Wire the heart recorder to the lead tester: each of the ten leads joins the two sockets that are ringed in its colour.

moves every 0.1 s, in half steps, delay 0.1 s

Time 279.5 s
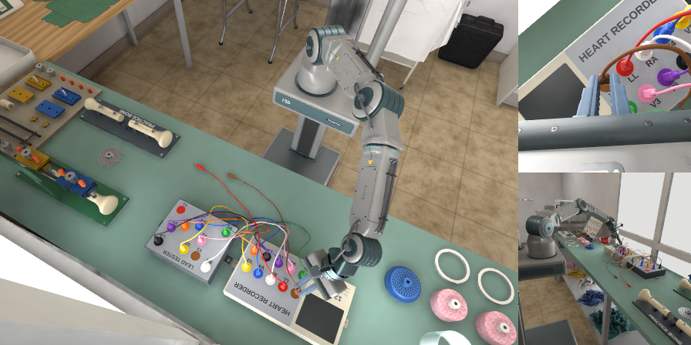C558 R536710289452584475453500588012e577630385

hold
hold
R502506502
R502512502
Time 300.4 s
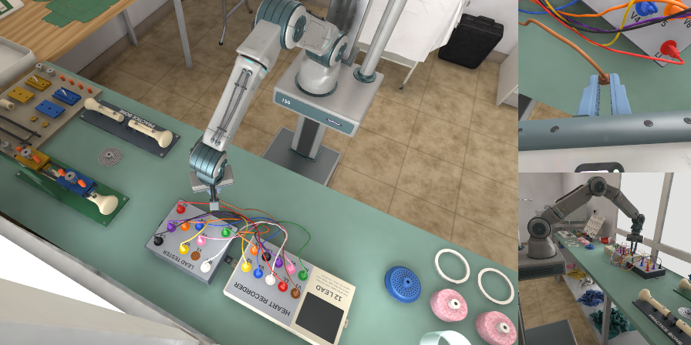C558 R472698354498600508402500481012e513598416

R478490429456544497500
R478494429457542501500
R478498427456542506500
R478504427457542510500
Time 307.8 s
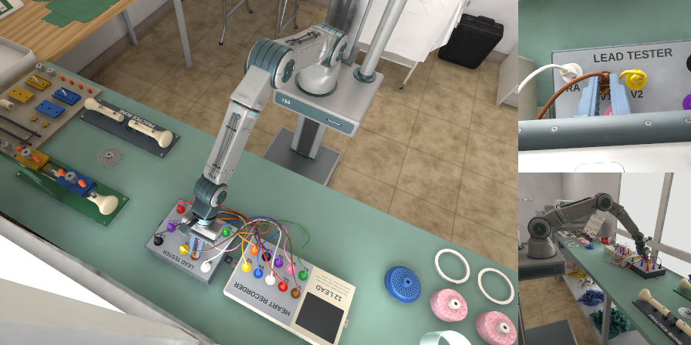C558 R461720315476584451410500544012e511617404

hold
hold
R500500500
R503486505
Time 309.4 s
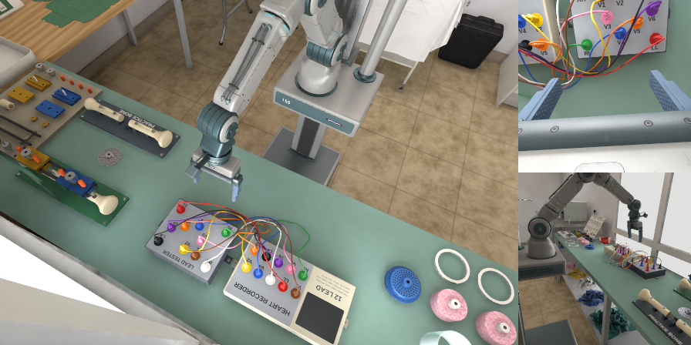C558 R478675350492598484410500544110e528581425

R505486511
hold
hold
hold
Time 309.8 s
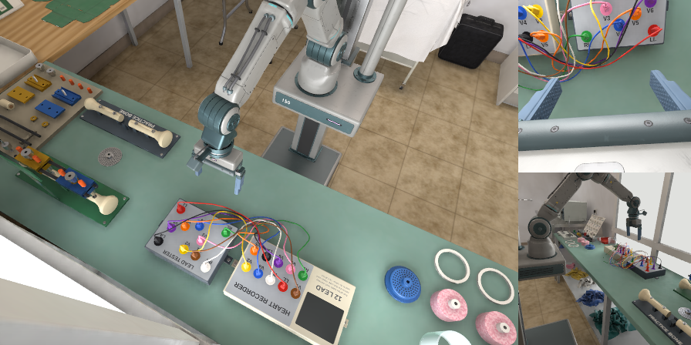C558 R478673351492598484410500544110e528579427

hold
hold
hold
hold
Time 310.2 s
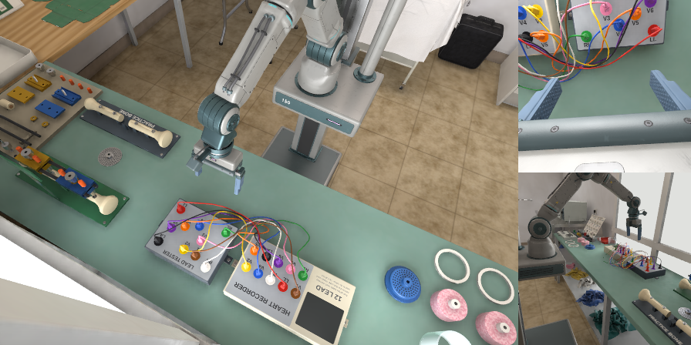C558 R478673351492598484410500544110e528579427

hold
hold
hold
hold
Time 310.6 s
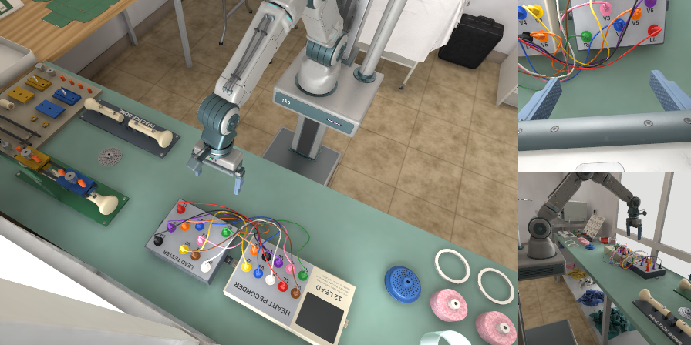C558 R479673351492598484410500544110e528579427

done
